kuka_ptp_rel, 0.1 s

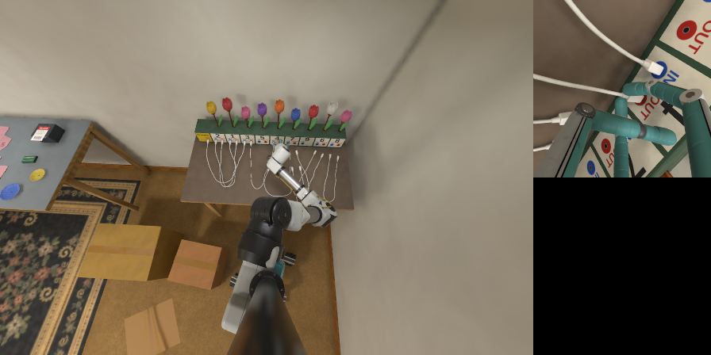R joints -41 18 46 115 8 -65 52, 122 -766 890, 16 -62 -77, 20 -74 64, 35, tips 0 54 154, 8 3 199, -9 4 199. Torso joints 489. Base. Head -72 66. Camera -11 -68 1990, 12 -38 -92, -95 -31 0

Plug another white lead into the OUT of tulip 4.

PTP_REL {A1 -0.01, A2 -0.03, A3 0.00, A4 0.06, A5 -0.03, A6 -0.03, A7 0.01}
GRIP(38.0)
SET_index({index_x 24.1, index_y 12.1, index_z 5.0})
SET_middle({middle_x -20.9, middle_y 9.8, middle_z 4.3})
SET_base({forward 0.0, left 0.3, turn_left 0.00})
